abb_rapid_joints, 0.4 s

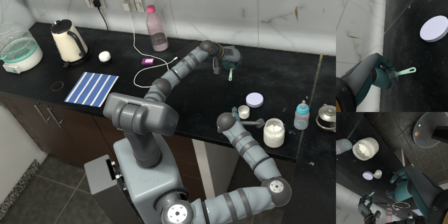R joints 90 13 -81 110 -110 67 42, 407 165 1037, 48 84 -26, -17 -21 -96, 14, tips 15 27 124, 15 67 125, 6 44 75, -10 40 66, -22 40 59. L joints 56 56 -31 58 57 -62 -33, 566 501 939, 10 36 -93, -97 25 0, 20, tips 15 -29 124, 21 -63 125, 3 -65 125, -13 -58 122, -28 -60 109. Torso joints 712. Camera 52 -622 2060, 10 67 -74, 92 -35 -19
T_ROB_R: MoveAbsJ [89.8,12.5,-81.5,110.0,-109.8,67.1,41.9], vmax, fine, tool0;
T_ROB_R: g_MoveTo 13.8;
T_ROB_R: Set_thumb [15.3,26.8,124.4];
T_ROB_R: Set_index [15.4,67.2,125.2];
T_ROB_R: Set_middle [6.0,44.1,74.8];
T_ROB_R: Set_ring [-9.6,40.0,65.7];
T_ROB_R: Set_little [-21.6,39.5,59.2];
T_ROB_L: MoveAbsJ [56.3,55.6,-30.8,58.1,57.2,-61.5,-33.2], vmax, fine, tool0;
T_ROB_L: g_MoveTo 20.3;
T_ROB_L: Set_thumb [15.4,-28.8,124.3];
T_ROB_L: Set_index [20.6,-63.2,125.3];
T_ROB_L: Set_middle [3.5,-65.1,125.3];
T_ROB_L: Set_ring [-12.7,-58.5,121.9];
T_ROB_L: Set_little [-28.0,-60.3,109.2];
Set_torso [711.7];

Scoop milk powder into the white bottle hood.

T_ROB_R: MoveAbsJ [89.4,12.1,-81.7,106.9,-109.3,66.1,39.2], vmax, fine, tool0;
T_ROB_R: Set_thumb [15.4,26.7,124.4];
T_ROB_R: Set_index [15.3,67.6,125.2];
T_ROB_R: Set_middle [6.0,44.0,74.8];
T_ROB_R: Set_ring [-9.6,40.0,65.8];
T_ROB_R: Set_little [-21.5,39.5,59.3];
T_ROB_L: MoveAbsJ [59.3,53.2,-32.2,66.4,66.4,-71.5,-31.1], vmax, fine, tool0;
T_ROB_L: g_MoveTo 4.8;
T_ROB_L: Set_thumb [16.2,-46.2,119.2];
T_ROB_L: Set_index [20.7,-54.3,122.3];
T_ROB_L: Set_middle [4.4,-59.1,123.4];
T_ROB_L: Set_ring [-12.7,-57.8,121.8];
T_ROB_L: Set_little [-28.0,-60.2,109.3];
